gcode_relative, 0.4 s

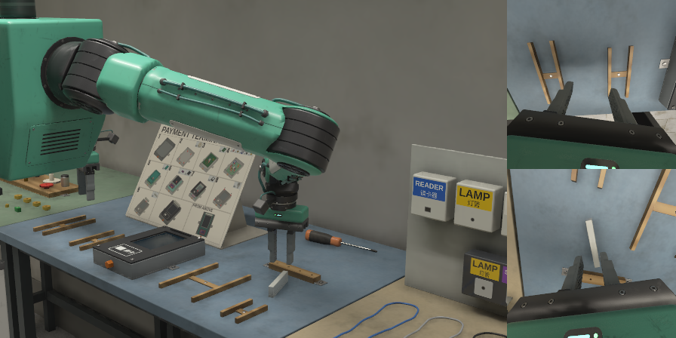R 458 -354 75, 1 0 -100, -38 92 0, 28. L 367 286 121, -1 0 -100, -25 -97 0, 60. Base. Camera -654 -1344 638, 70 68 -23, 70 -72 0

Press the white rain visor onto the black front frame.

T1 G91 G1 X0.7 Y-0.7 Z-2.5
T2 G91 G1 X-0.3 Y0.1 Z0.1
